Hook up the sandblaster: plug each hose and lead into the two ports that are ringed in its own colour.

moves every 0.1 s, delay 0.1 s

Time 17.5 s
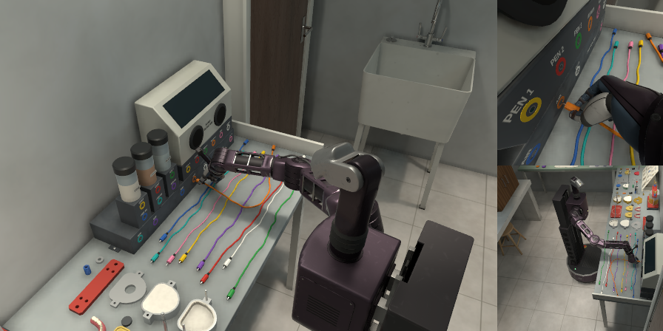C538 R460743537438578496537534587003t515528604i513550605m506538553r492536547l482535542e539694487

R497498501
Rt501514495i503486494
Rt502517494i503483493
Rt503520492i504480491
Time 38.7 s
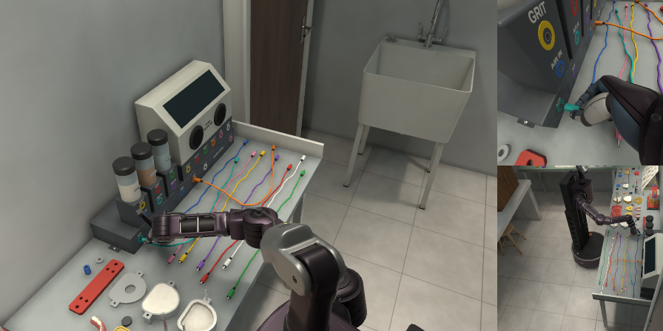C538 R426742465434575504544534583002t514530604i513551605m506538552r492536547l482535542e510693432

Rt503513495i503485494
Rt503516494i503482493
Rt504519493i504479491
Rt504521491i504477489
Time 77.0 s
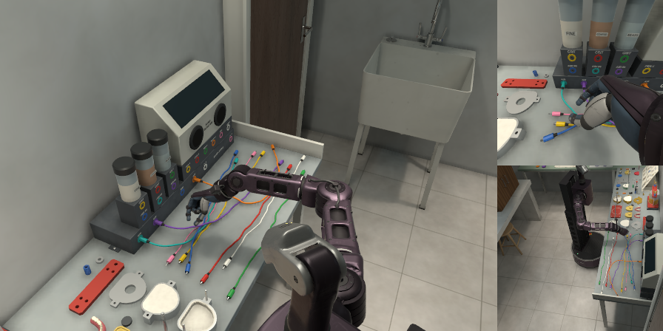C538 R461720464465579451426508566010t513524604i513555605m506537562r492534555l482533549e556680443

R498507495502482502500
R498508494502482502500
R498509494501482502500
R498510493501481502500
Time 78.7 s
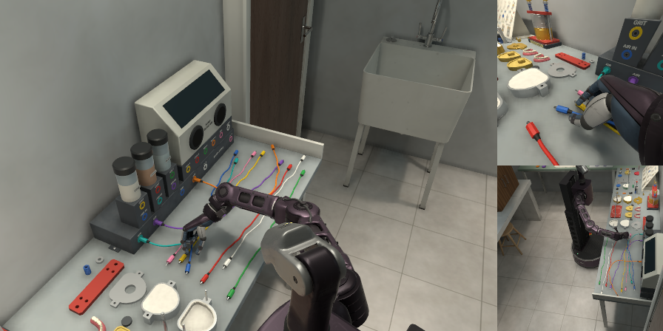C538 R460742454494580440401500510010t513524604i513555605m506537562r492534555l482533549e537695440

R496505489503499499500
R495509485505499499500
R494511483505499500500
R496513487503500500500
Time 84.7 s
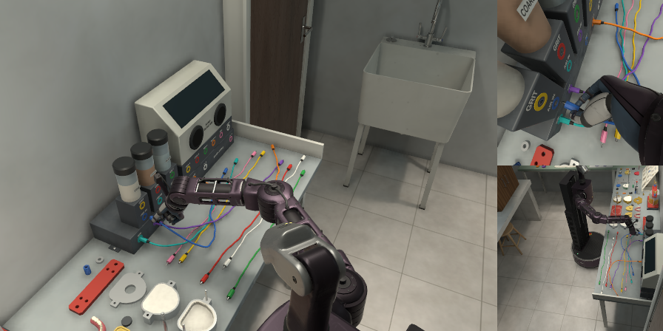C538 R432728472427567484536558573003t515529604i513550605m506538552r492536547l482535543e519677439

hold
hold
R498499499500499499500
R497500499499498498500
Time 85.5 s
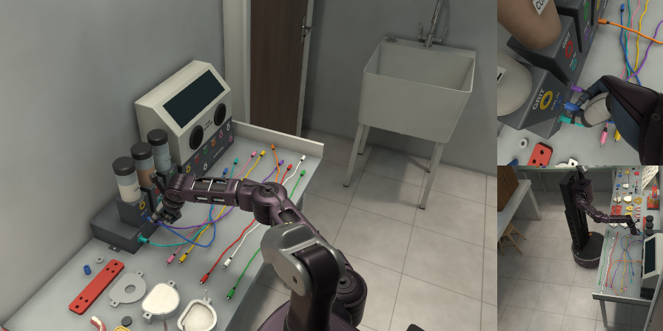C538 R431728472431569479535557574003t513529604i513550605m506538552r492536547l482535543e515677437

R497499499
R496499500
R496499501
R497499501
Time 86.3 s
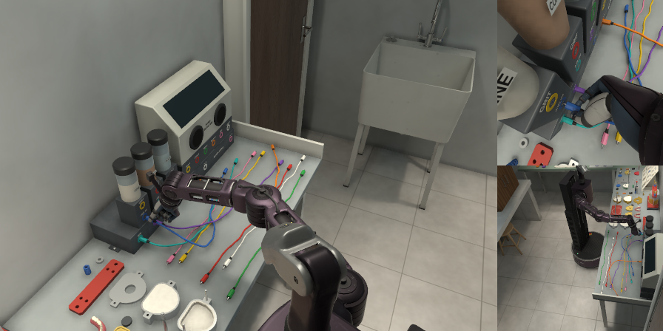C538 R429728473433570477534557574002t513529604i513550605m506538552r492536547l482535543e511678435

Rt504524489i505476488
R497497499t504525488i505475487
R496497500t504526488i505474487
R494497500
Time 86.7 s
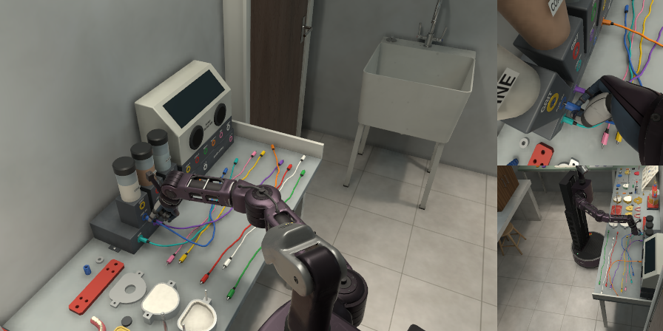C538 R429728474433570477534557574001t512530603i513550605m506538552r492536547l482535543e511677435

R493497499
R492498499
R491498499t506524489i505472486
hold
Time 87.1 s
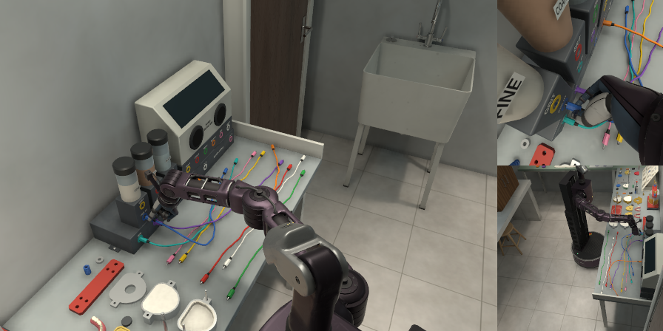C538 R428727474433570477535557574001t511531603i513551605m506538552r492536547l482535543e509678434

hold
hold
R496498499t506518492i504478490
R498499499t502506498i501492498
R498499499t500499500i500501500
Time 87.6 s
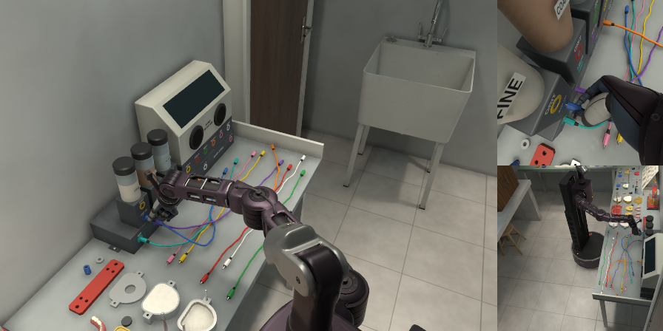C538 R428727474433570477535557574001t511531603i513551605m506538552r492536547l482535543e509678434

Rt499497500i500503500
Rt500496500i500504500
hold
R504499498
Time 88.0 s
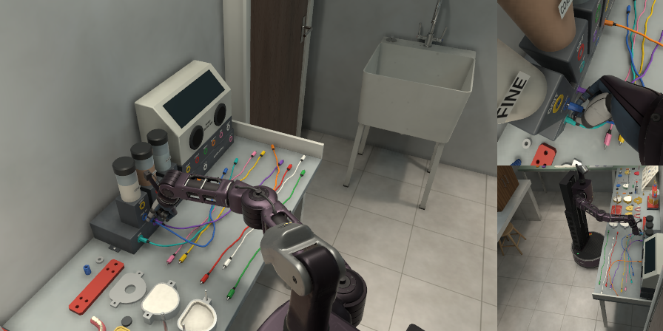C538 R427727474432570477534557574006t511528603i513555605m506538552r492536547l482535543e509678434

R509499497500501500500t501497501i500499500m500499504r500498502l500500501
R510499496500502500500i500499500m500498506r500498503l500498504e512496507
R509499496t501497501m499499507r500498506l500499503e511496506
R505500496m499500506e507498503
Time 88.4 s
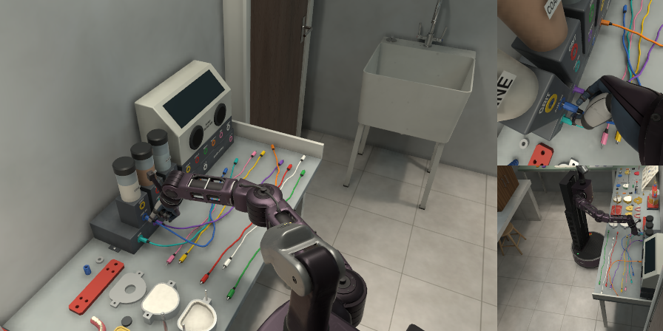C538 R430727473432570478535557574009t511525604i513556606m506537556r492535549l482534544e513677436

R502499498t501499500l501499503
Rm500500502r500500502
Rm500500501r500500502
Rt500505500i500494500m500500501r500500502l500500502
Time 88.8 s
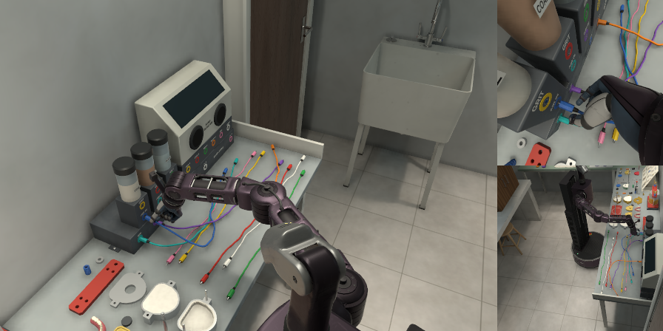C538 R431728473432570478535557574010t512523604i513556606m505536561r492534554l482533548e515676437

R500500498
R500501497i500494500
R500501497t500504500i501494500
Rt500504500i501494500
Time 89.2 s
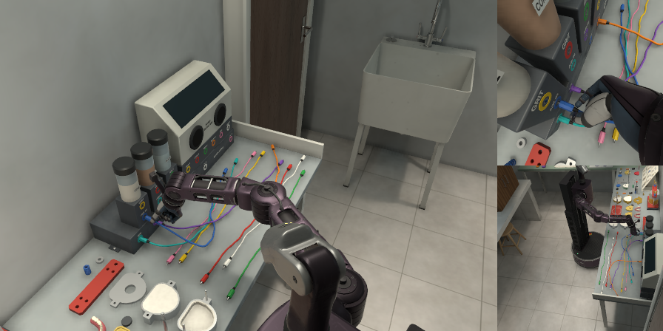C538 R431728473432570478535558574003t512527604i513550606m505536562r492534555l482533550e515676437

Rt500504500i501493499
Rt500501500i500497499
Rt501506498i501492497
Rt501511497i502487496m500500498r500500498l500500498
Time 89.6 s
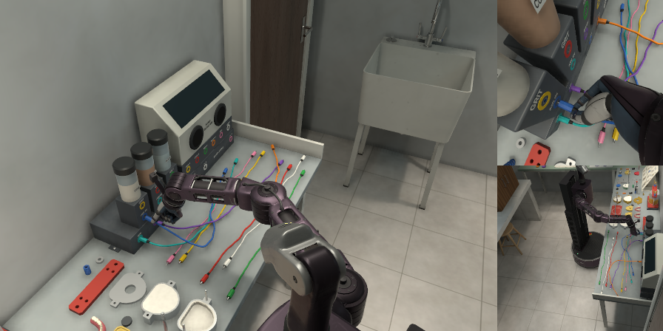C538 R431728473432570478535558574000t512529605i513547606m505536562r492534555l482533550e515676437

R500498499t502514495i503484494m500500497l501500498
R500496499r500500497
R498496500m500500497l501501498
R496497500m500500497r500500498
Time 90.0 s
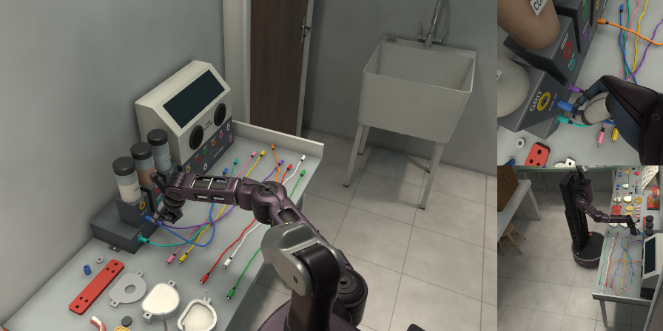C538 R432728473432570478536557574000t513530605i516545606m505536559r492534553l483533548e515676437

R493498499r500500498l500500498
R491498498m500500497r500500498l500500498
R489498498
R487498498m500500498r500500498l500500498
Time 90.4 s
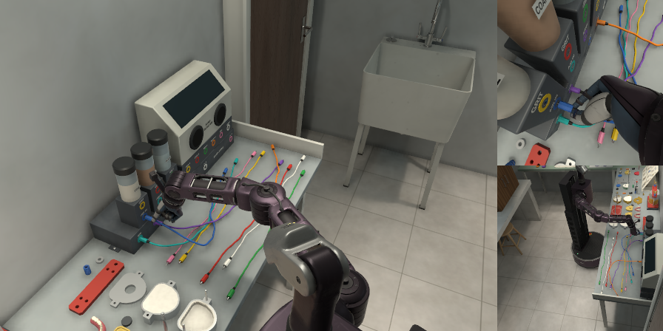C538 R432727473432571478536557573000t512530604i516546606m505537556r492534551l482533546e514676436

Rt501510497i499488495m500501498r500500498
R488498498t501508498i499489496m500501499r500501499l500501499
hold
Rt502510497i502487496m500500501
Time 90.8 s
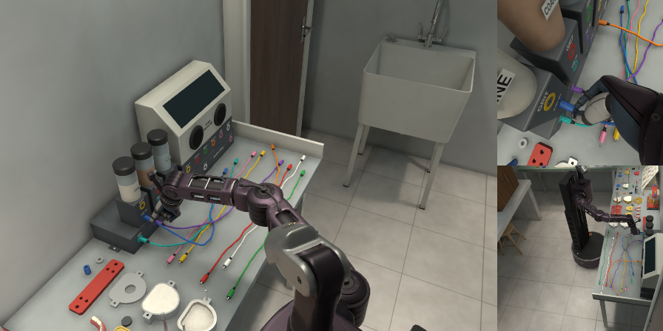C538 R430727473433571478536557574000t511531604i513547606m505537554r492534549l482534544e512676436

R493499499t502508498i502487496r500501500
Rm500500501l500500501
Rt503509497i503486495m500500501
Rt503511497i503485495
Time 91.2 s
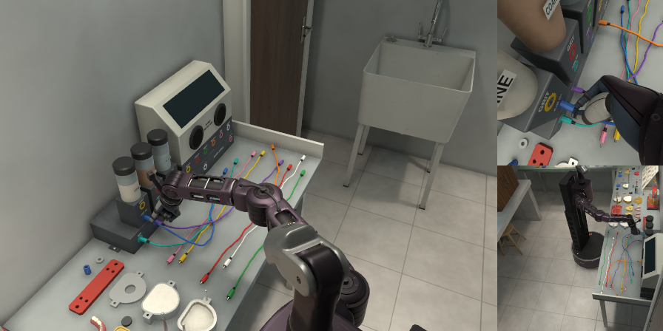C538 R430727473433571478536557574000t511531604i513547606m505537555r492535549l482534544e511676435

Rt503512496i503484494m500500499r499500499l500500499
Rt502514496i502483494r499501499
hold
hold
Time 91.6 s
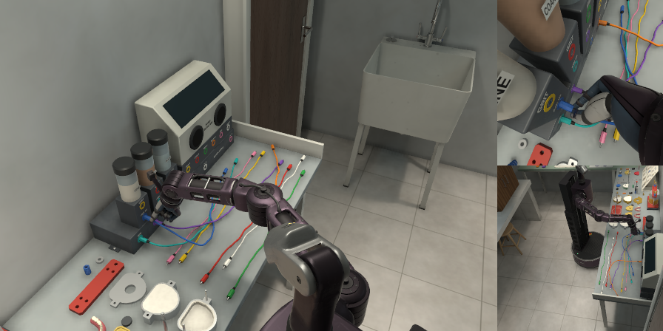C538 R430727473433571478537557573000t512531605i516545606m505537554r491536548l482534544e512676436

Rt501514495m500500499r500500499l500501499
hold
Rt500510497i498488496
Rm500500501r500500501l500499501
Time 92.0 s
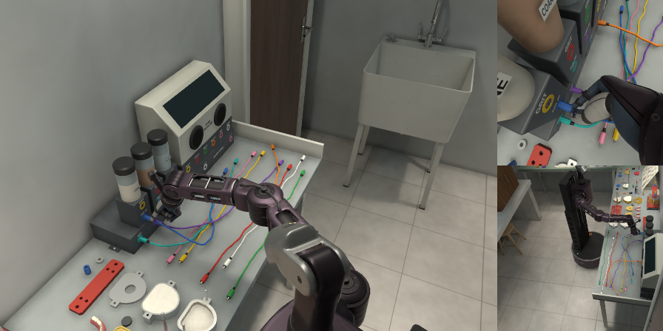C538 R431727473433571479537557573000t513531605i518545606m505537553r491536547l481535543e512676436

R494499498t500506498i498492497m500500503l500500501
R500498498t501498499i499502499m500499506r500499503l501498504
R507492499t502494499i499511500m500499507r500498506l501498505
R515485500t501493499i499511499m500500506l501499503
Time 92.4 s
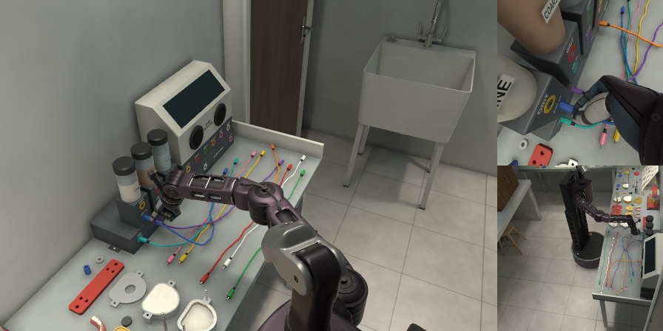C538 R430727474432570478536557574000t512529605i513546606m505537558r491535550l482534545e513676436

R525479497503497499500i499509498
R533478493506494498500t500497500i499504499r500500502l500500501
R537480487509491497500i500501500r500500502e545483511
R538483483510488496500l500499502
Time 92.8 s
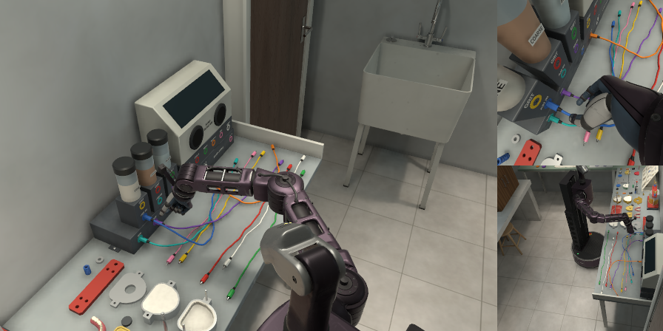C538 R442718472435573479532552579011t512523604i512556605m505537562r491534554l482533548e525672441

R532488484510486496500l500500501
R523492488509484497500
R516497492508483499500l501500501
R512499495507483500500
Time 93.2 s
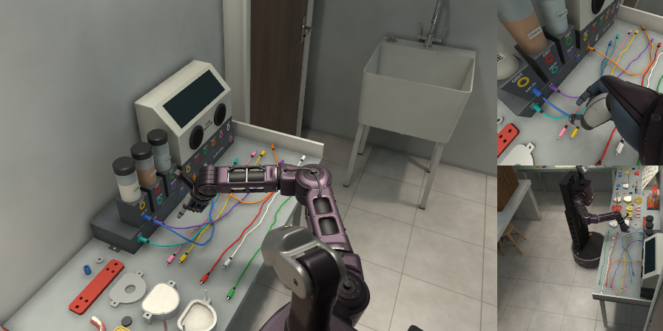C538 R454714466443579477516538591010t512523604i513555605m505537562r491534556l482533549e542667443

R509501496507483501500
R507502497507483501500
R506503498506483501500
R504503499505483502500
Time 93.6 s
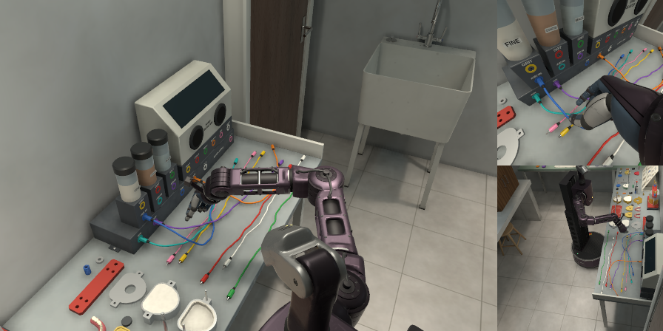C538 R459715465448581472491528596010t512523604i513555605m505537562r491534556l482532550e550669443

R503503499505483503500e511500499
R503504500505483503500
R502504500504483503500
R501505500504483503500
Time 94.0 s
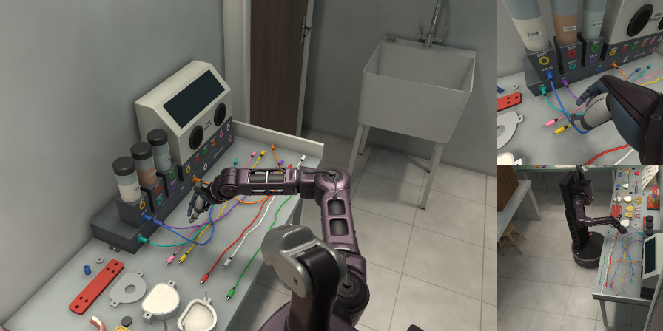C538 R460717465453581465466521592010t512523604i513555605m505537562r491534556l482532550e554670443

R501506500504482503500
R501506501504482503500
R500507500504482504500
R500508499503482504500
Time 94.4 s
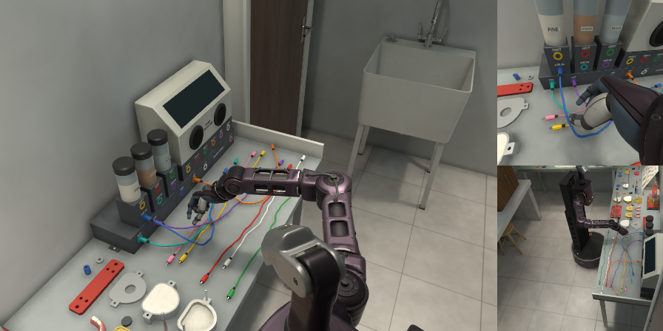C538 R461720466460581458443514581010t512523604i513555605m505537562r491534556l482532550e555673443

R500509499503483504500
R499511499503483505500
R499515497503482505500
R499518496502482505500
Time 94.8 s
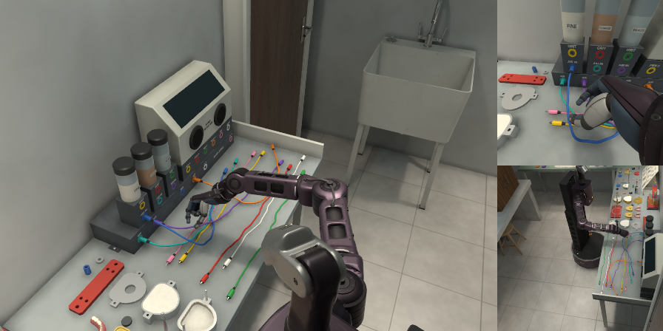C538 R461724466466581451423506564010t512523604i513555605m505537562r491534556l482532550e554678443

R497524493502485504500
R496529491502489503500
R496528490501493502500
R496523491e494509497
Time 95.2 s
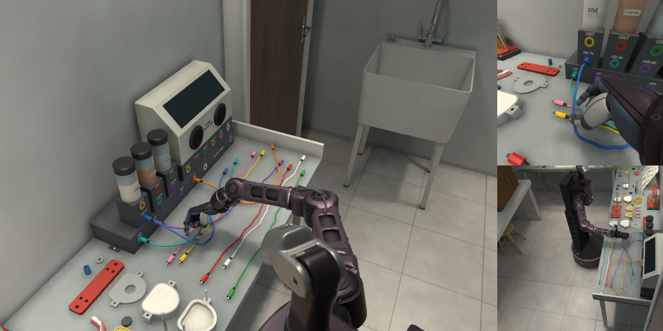C538 R460735463472580447412501547010t512523604i513555605m505537562r491534556l482532550e549687442

R497515494e496505498
R498509495
hold
hold
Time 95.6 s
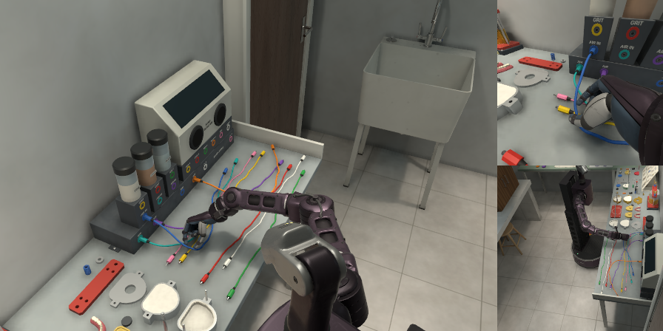C538 R458742461472580447411500546010t512523604i513556605m505537562r491534556l482532550e547691441

hold
hold
Ri499499500
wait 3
R497503496i500499500
R493506492
R490510490
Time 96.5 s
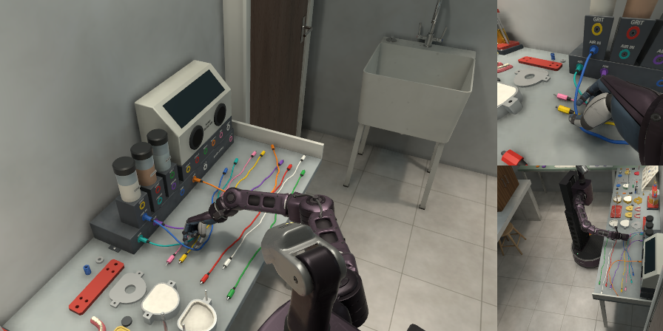C538 R458742461472580447411500546010t512523604i512555605m505537562r491534556l482532550e546691441

R490512489501499500500
R493514491
R497514495
R500512497
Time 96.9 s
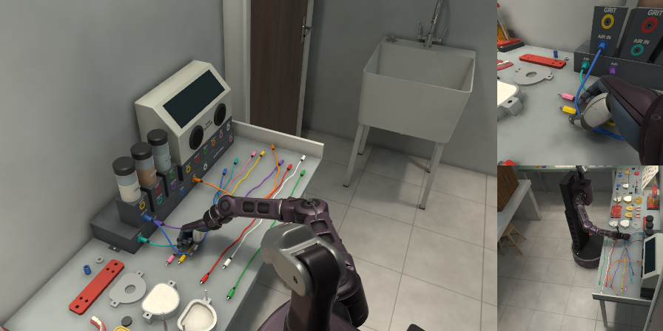C538 R454747457472580447411499546011t512523604i512557606m505537562r491534556l482532550e543694440

R501509497i500496499
Ri500494499
hold
Ri501492499
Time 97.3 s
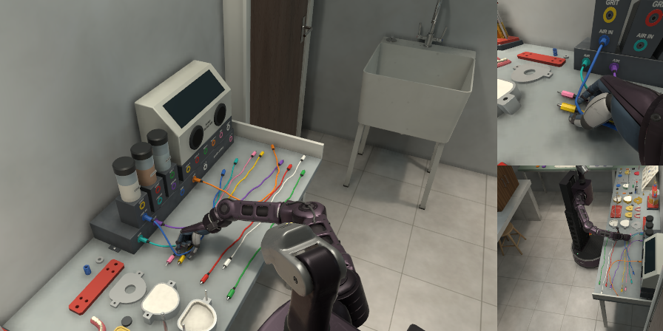C538 R453749457472580447411499546012t512523604i512560606m505537562r491534556l482532550e542695440

Ri501491499
Ri501490498
Ri501490498
R502499496i501489498
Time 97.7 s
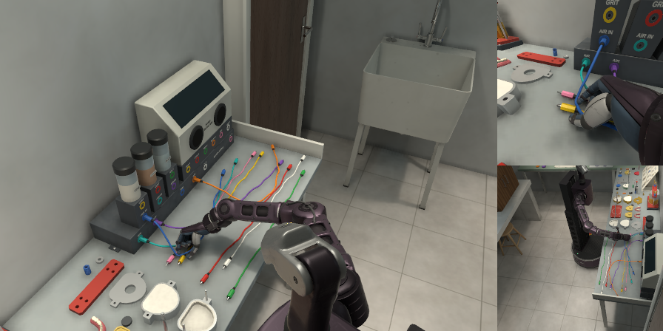C538 R453749457471580447411499546012t512523604i513559606m505537562r491534556l482532550e542696440

R502495496501499498500
R501494495504500497500
R499493496507500496500i499503500
R498499496507500496500i499506501
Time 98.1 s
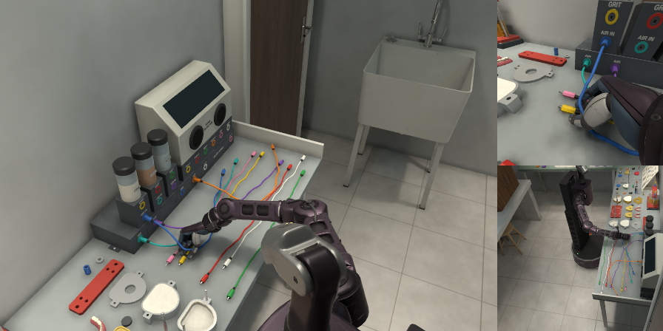C538 R454748456474582449411500546007t512523604i514548604m505537562r491534556l482532550e544693441

R498505497506500497500i499506501
R499507497
R500505498
R500503499
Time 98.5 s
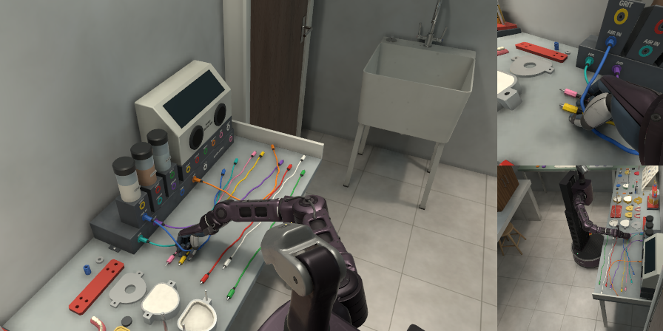C538 R453749456477587456411500545009t512523604i513554605m505537562r491534556l482532550e543691441

Ri500501500
hold
Rt499500501
Rt499504501i500497501
Rt499504500
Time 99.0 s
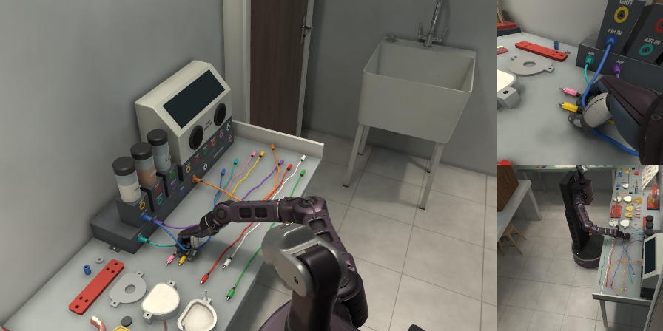C538 R453750456477587456411500546010t513523604i513554605m505537562r491534556l482532550e543692441

Rt499506500i500495500
Rt499507499i501493499
Ri501493500
Rt499507498i501492498r500500499
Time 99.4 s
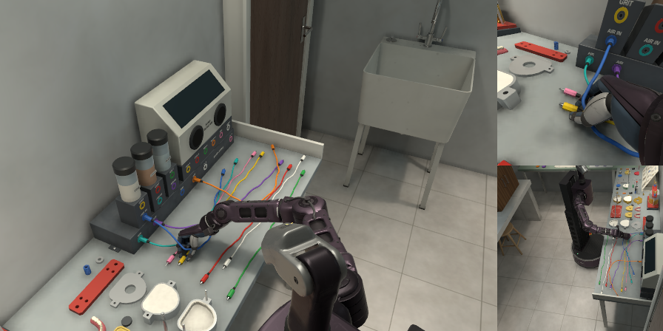C538 R453750456477587456411500546004t514527605i513551606m505537562r491534556l482532550e543692441

Rt501520493i504480492m500500498r500500498l500500498
R500502498t503531486i506470484m500500497r500500497
Rt503533485i507469483
Rm500500497r500500498l501500498
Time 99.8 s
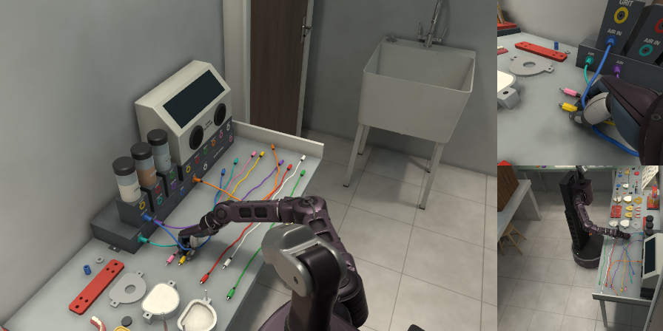C538 R453750456477587456411500546002t514528605i513548606m505537561r491534554l482533549e543692441

Rr500500498
Rm500500497r500500498l501501498
hold
R500501499t503532484m500500497r500500498l500500498
R501498501
R502492503e501493502
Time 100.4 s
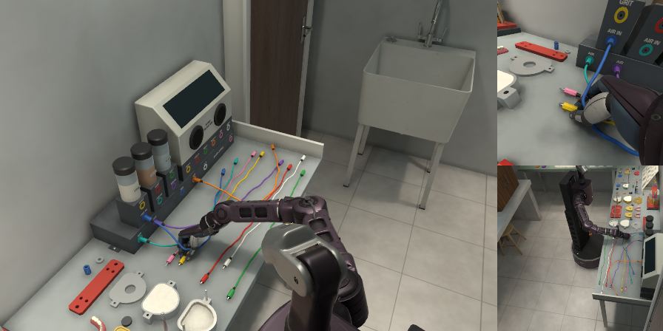C538 R454750456477587456411500545002t514529605i513548606m505537556r492533551l482533545e543692441

R503483507500501500500t502528487i505473486m500500498r500501498l500501498
R504476508500503499500t501519493i503480492m500500498
R502470505499507497500t501516494i503483493r500501498
R498467500498511495500l500501499
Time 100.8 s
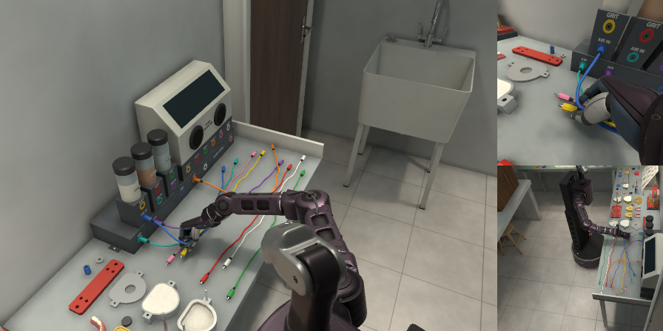C538 R455740459477587456413502550002t512529605i516549607m505537553r492534548l482534543e545685443

R495469495497515494500t502519493i500480491r500501499
R493473492497516494500t503523491i504477490
R492476490497517494500t503526490i504475488
R491478489496517494500t504528488i503473486r500501499
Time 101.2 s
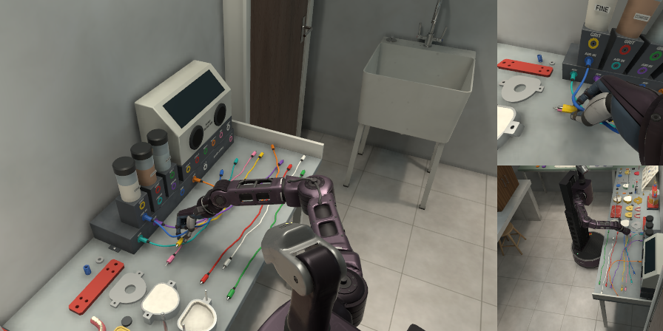C538 R453730457475587458425510566002t511528605i514548606m505537553r492535548l482535543e545676443

R490478490495517495500t505531486i505470484e491478499
R490478493495517495500t504523491i504478490m500501499
R490478494495517495500t504517495i503484494
R490479496495517496500
